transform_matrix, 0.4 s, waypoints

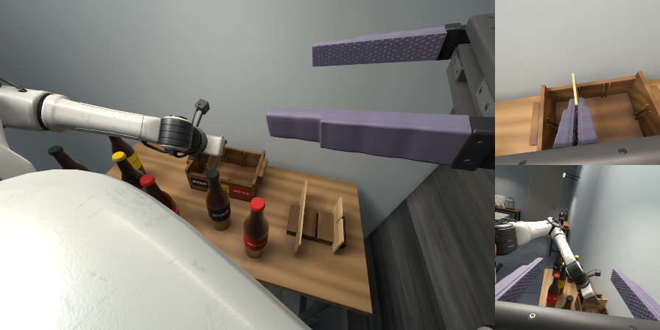R 326 132 1278, -19 96 -22, 97 22 9, 128. L 446 437 922, 60 27 -75, 41 -91 0, 3. Base. Camera 132 51 1369, 53 44 -73, 63 -77 0
right matrix: -0.134 0.972 -0.193 0.326 0.201 0.217 0.955 0.132 0.970 0.090 -0.225 1.278; gripper: 0.128
left matrix: 0.688 0.409 0.600 0.446 0.308 -0.912 0.270 0.437 0.658 -0.001 -0.753 0.922; gripper: 0.003
base: 0.000 0.000 0.000

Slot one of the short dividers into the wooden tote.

left matrix: 0.688 0.409 0.600 0.445 0.308 -0.913 0.269 0.437 0.657 0.000 -0.754 0.879; gripper: 0.000
